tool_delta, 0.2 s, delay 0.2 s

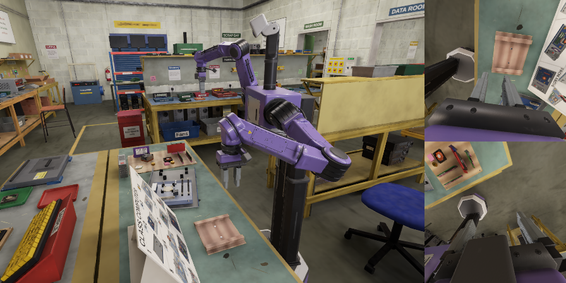R -73 213 1617, 0 100 0, -13 0 99, 94. L 59 423 734, 0 100 0, -96 0 -29, 33. Base. Camera 599, -1 34 94, 100 2 0

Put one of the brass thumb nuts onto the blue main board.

R501499500 L501499500 B500500567
